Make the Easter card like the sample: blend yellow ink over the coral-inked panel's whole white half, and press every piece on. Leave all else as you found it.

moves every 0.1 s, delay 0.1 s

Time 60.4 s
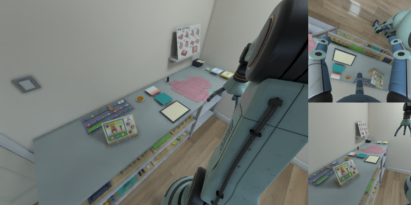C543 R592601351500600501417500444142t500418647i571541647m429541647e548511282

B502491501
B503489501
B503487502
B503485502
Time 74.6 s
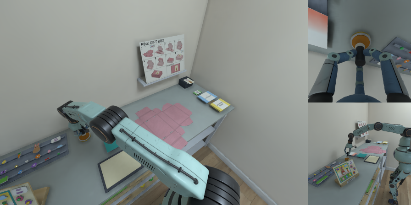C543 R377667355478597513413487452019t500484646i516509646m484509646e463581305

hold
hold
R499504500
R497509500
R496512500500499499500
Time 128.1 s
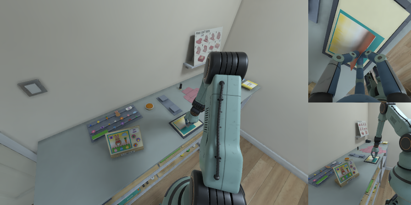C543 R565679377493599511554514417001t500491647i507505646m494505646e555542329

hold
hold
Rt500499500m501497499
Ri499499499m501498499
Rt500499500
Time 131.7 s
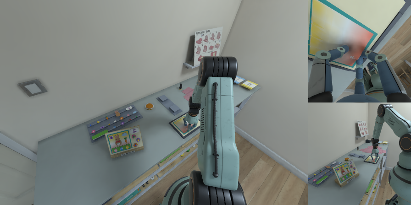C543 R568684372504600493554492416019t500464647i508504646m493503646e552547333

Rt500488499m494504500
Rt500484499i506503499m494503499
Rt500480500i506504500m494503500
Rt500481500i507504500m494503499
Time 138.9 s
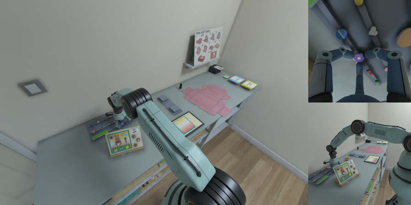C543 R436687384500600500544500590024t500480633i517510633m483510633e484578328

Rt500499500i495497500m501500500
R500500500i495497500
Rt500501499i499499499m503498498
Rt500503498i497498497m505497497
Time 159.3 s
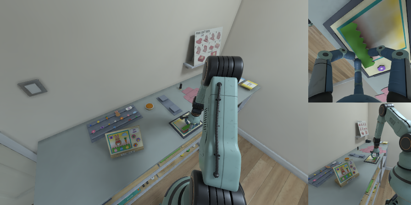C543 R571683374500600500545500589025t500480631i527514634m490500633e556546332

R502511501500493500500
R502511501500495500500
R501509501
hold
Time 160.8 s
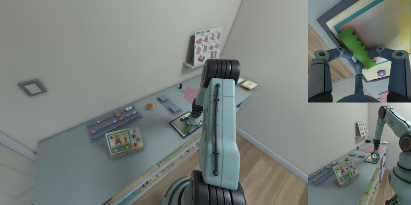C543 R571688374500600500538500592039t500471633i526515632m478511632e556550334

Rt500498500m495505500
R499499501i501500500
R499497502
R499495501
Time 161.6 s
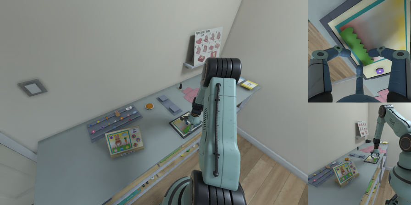C543 R571685375500600500538500592046t500469633i527515633m473516632e556548333

hold
hold
R501504500500498500500
R501507500500496500500
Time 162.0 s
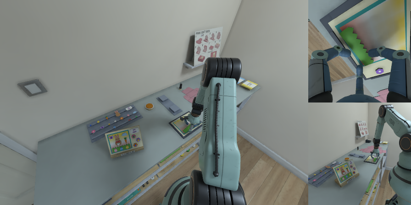C543 R571687375500600500536500593046t500469633i527515633m473516632e556548333

R501508501500496500500
R501506501
R500504500
hold
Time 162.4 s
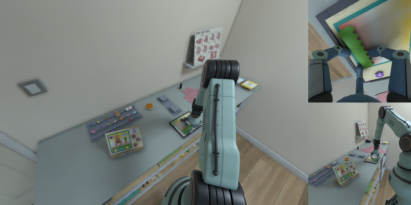C543 R571689375500600500533500594046t500469633i527515632m473516632e557550334

hold
hold
R500502500
Rm501499501
Ri500501501
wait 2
R500501499
R500500499i500501502
R500500500m499500501
hold
Ri501500501
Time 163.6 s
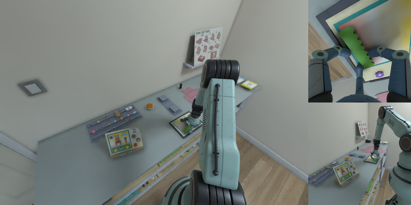C543 R571688375500600500533500594045t500469633i526515633m474515633e557550334

hold
Rt500503500i496497500m505497500
Ri495497500
Rt500503500
Rt500506500i499500500m505497500
Rm505498500
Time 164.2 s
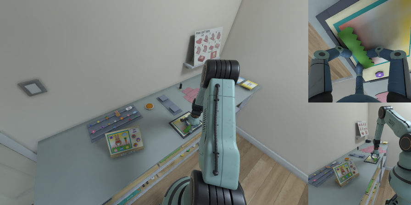C543 R571688375500600500533500594037t500472633i524514633m478512633e557550334

Rm505498500
Rt500504499m506498499
Rt500504499m501500499
Rt500504499i499499499
Rt500505499
hold
Ri499499500
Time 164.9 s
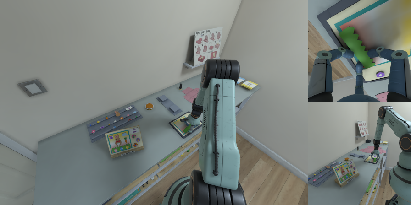C543 R571688375500600500533500594033t500477634i525515633m481511633e557550334

Rt500505499i500499500
Rt500499499
Rt500501498i496497498m504499498
Rt500502498i494496497m505498497
hold
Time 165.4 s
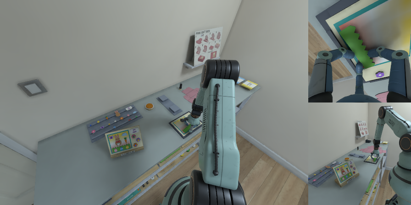C543 R571688375500600500533500594032t500478632i525515633m482509632e557550334

R500500500
R500498500m504500499
R500496500
R500495500500501500500
R498495498500507500500
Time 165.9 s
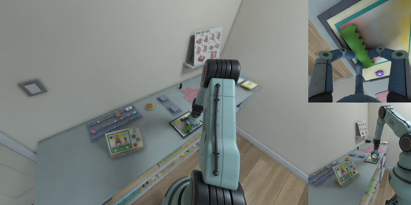C543 R571687375500600500534500594031t500479632i525515633m482508632e556549334

R497495497500512500500t500501499i495496498m503501500
R498496498500509500500i496497498m502502500
hold
hold
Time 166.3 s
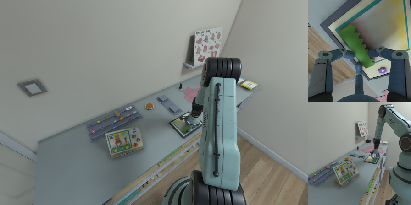C543 R570685374500600500545500589031t500479632i526515633m483509632e556548333

hold
hold
R500503501
R500506501
R500506501
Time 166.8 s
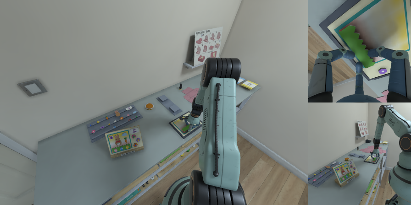C543 R570687374500600500545500589031t500479632i526515633m483509632e556549333

R500505500
R500503500
hold
hold
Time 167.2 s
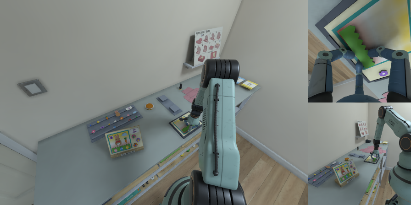C543 R571688374500600500545500589031t500479632i526515633m483509632e556550334

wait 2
Rt500501500i498498499m501501500
Rt500499500i499500500m500499500
Rt500498500i502501500m498501500
Rt500495500i504502502m496502500
Rt500492500i507504505m491506500
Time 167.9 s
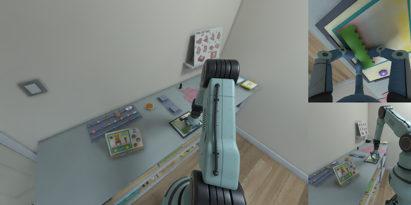C543 R571688374500600500545500589034t500477632i527516633m481509632e556550334

Ri504502503
hold
Rt500498500i503502502m498502500
R499501501
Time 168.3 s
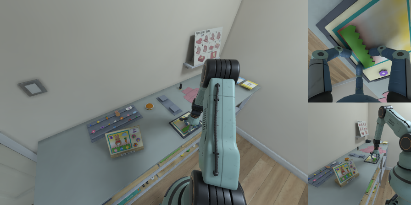C543 R571688374500600500545500589046t500470632i528516635m474514632e556550334

R499500501i504502503m500501501
R499497502i504502503
R499495501
R499495501i501501500
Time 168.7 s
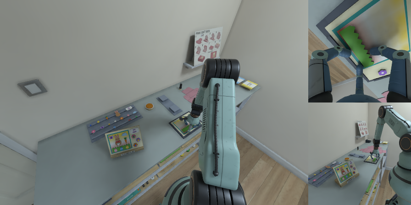C543 R570687375500600500545500589049t500470632i532518638m474515633e556549333

R500497500i496498496
Ri495497495
hold
hold
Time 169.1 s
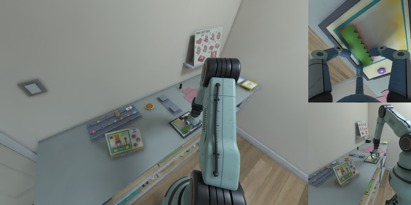C543 R570686375500600500545500589046t500470632i528516633m474515633e556548333

R500497500
R500493500
R500487500
R500481500
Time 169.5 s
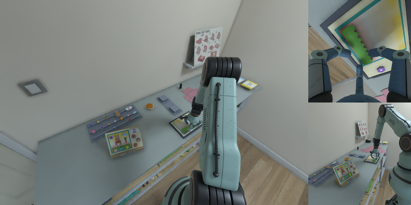C543 R570682375500600500545500589045t500470632i527516633m474515633e555546332

R500479500
R500481500
R500489500
hold
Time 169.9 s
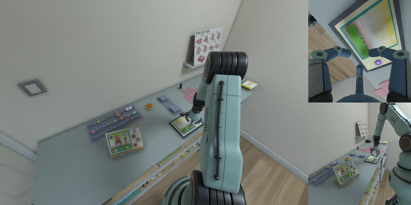C543 R570675375500600500545500589045t500470632i527516633m474515633e554541328

R500500500
R500500500
Rt500499501m499500500
Rt500494506i505503505m494503505
Rt500479514i518511513m481511513
Rt500466514i530517514m470518514
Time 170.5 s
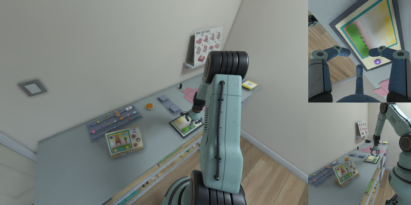C543 R570675375500600500545500589060t500462639i533519638m467519639e554541328

Rt500459508i534520509m466520509
hold
Rt500482499i516509499m484509499
Rt500493499
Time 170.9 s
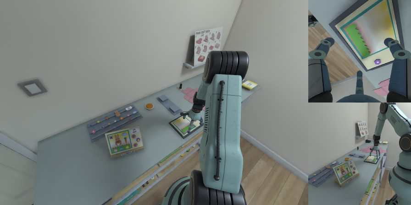C543 R570675375500600500545500589142t500420647i568540647m431540647e554541328

hold
R498500500500498500500t500505500i495497500m504497500
R486500501501491500500t500513500i490494500m510494500
R472500501501482500500t500512499i490494499
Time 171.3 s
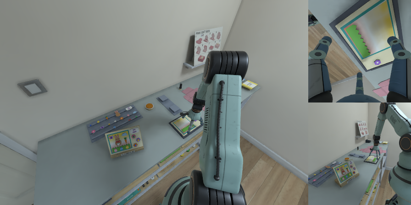C543 R567675375500600500539500592135t500424648i565537647m434537648e552541328

R456500502500472500500t500509499i491495499m508496499
R444500504500463500500t500506499i491495499m508495499
R438501503500459500500t500505500i489494500m509495499
R437501503500459500500t500505500i489494500m510495500
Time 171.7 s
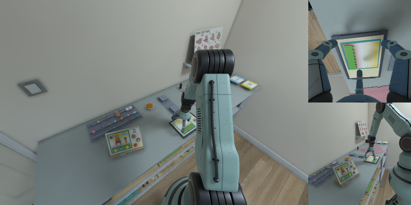C543 R545675376501600501488499599110t500435647i553531646m445531647e540540328

R437501503500459501500t500506500i489493500m511494500
R437501503500459501500t500507500i489494500m511494500
R437501503500459501500t500508500i489494500m510494500
R437500504500459501500t500509500i489494500m510494500
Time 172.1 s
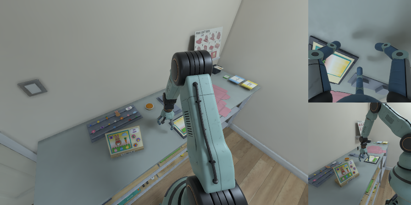C543 R517676377500600501432500573086t500443647i540523646m458525646e525542328

R437500504500459500500t500509500i490494500m510494500
R436501503500458500500t500509500i490494500m510494500
R436501503500458501500t500511500i490494500m510494500
R437501504500459501500t500512500i490494500m510494500
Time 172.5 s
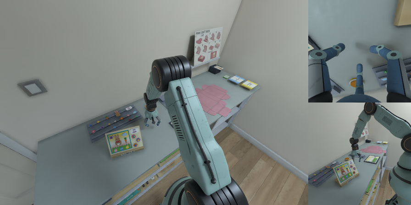C543 R485676379500600501401500510056t500457647i527516646m471517647e510547327

R438501504500459501500t500512500i496498500m510494500
R437501503500459501500t500512500i496498500m504497500
R437501503500459501500t500512500i497498500m504497500
R437501504500459500500t500502499i496497499m504498499
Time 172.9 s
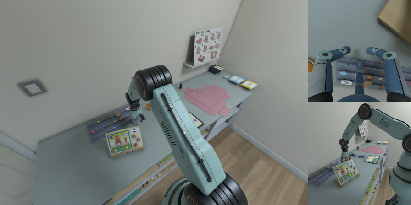C543 R460676380500600500410500456039t500470647i522513646m477513647e496556326

R438501504500459500500t500508497i487492495m514492495
R441501503500461501500t500503499i498499499m503499499
R453501502500469501500t500511497i490495495m510495495
R467501502500478501500t500500502i506504503m494504503
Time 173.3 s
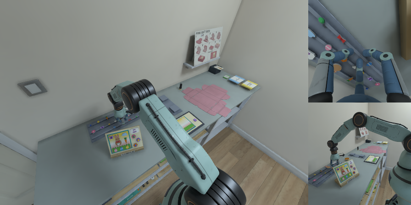C543 R436676382500600499448500415023t500477645i515509644m485509644e484570325

R483501502500489501500t500501500i498499500m502499500
Rt500497502i507504503m493504503
hold
hold
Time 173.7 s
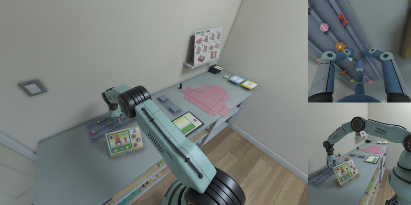C543 R431677382500600499456499410029t500476646i519511646m481511646e482573325

hold
hold
hold
R500509499
R499518499501500499500
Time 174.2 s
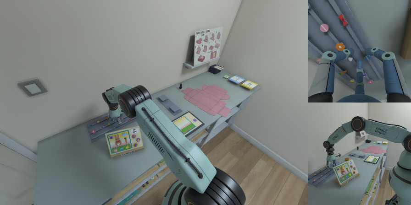C543 R431678382499600499456499410031t500476646i520512646m480512646e482574325

R499521500
R500517500
R501510500
hold
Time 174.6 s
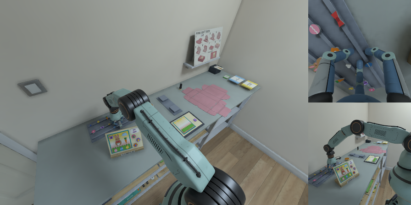C543 R431685382500600500456500410031t500476646i520512646m480512646e481579326

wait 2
Rt500504500i497498500m503498500
hold
Rt500504500m504498500
Rt500504500i497498500m504498500
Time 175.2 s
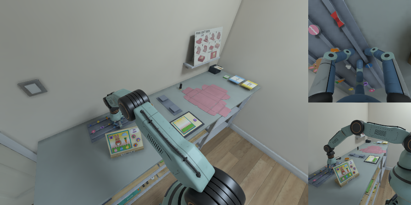C543 R431685382500600500456500410026t500479646i518511646m482511646e481578326

Rt500504500i497498500m504498500
Rt500504500m504498500
Rt500504500i497498500m504498500
Rt500504500i497498500m504497500
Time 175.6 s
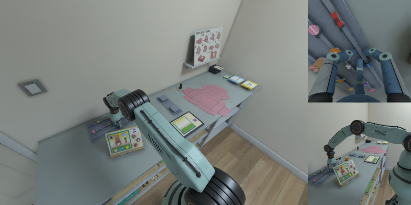C543 R431685382500600500456500410017t500484646i515509646m486508646e481578326

Rt500504500i501500500m504497500
Rt500504500m504497500
Rt500504500m504498500
R500501500t500505500m505498500
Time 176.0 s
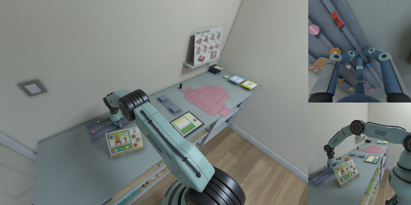C543 R431685382500600500456500410011t500489647i516509646m490505647e481578326

Rt500505500m505498500
Rt500505500m505497499
Rt500505498i495497498m507496496
Rt500514491i482490490m519490486
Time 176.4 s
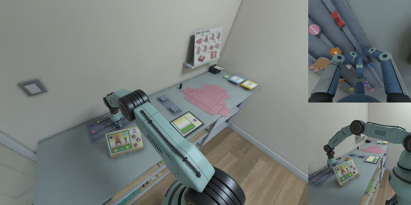C543 R431685382500600500456501410007t500492648i516509646m493503648e481579326

Rt500523483i471484479m529484474
Rt500525482i470483477m531483472
Rt500520487i477487484m526485478
Rt500520487i476486483m527485477
R502502496t500521486i476486482m528485476
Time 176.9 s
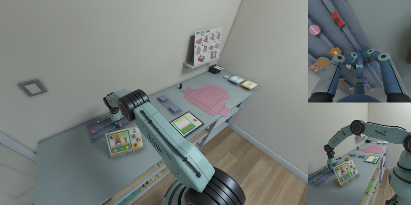C543 R431685382500600500456501410001t500495645i512507644m494502646e481578326

R506502489t500521485i475485481m529484474
R511502483t500522484i474485480m530484473
R515502478t500523483i473485479m531484472
R516502476t500524483
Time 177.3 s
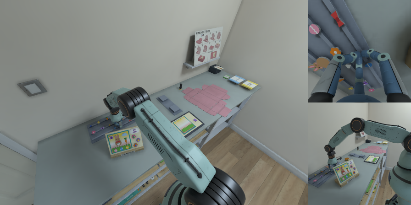C543 R434685377500600501456501410001t500494645i511506644m494501646e482571324

R516502477
R514502479
R513502480
R510502485
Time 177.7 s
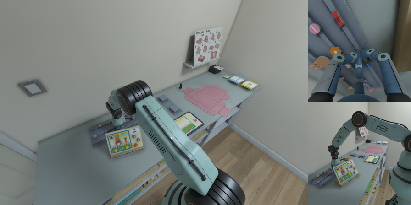C543 R439685369500600501456501410001t500494645i511506644m494501646e484563321

hold
hold
hold
hold
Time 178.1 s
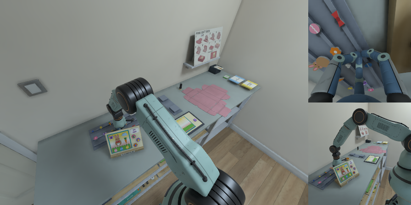C543 R441685367500600501456501410001t500494645i511506644m494501646e484562321

hold
hold
hold
Rt500520486i476486482m528486476
Rt500506494i488493492m512495489
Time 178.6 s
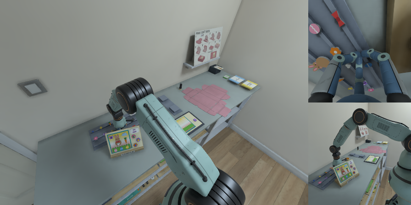C543 R441685367500600500456500410001t500494645i511506644m494501646e484562321

Rt500489500i504502501m493506499
Rt500483502i510506503m485511501
Ri512507503
Ri511507503
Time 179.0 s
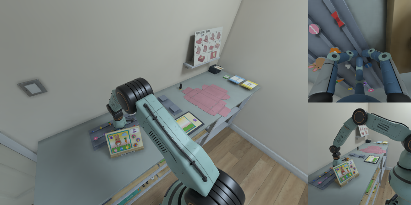C543 R441685367500600500456500410024t500479646i518510646m483509646e484562321

Ri504502501
Ri500501500
Ri499499500
Ri499499500
R500498500
R500494500
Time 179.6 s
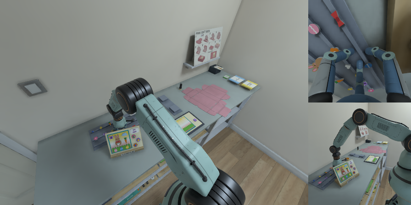C543 R441685367500600500456500410032t500477647i521512647m479512647e484562321

R500490500
R500485500
R501482503500501500500
R503481509500503500500
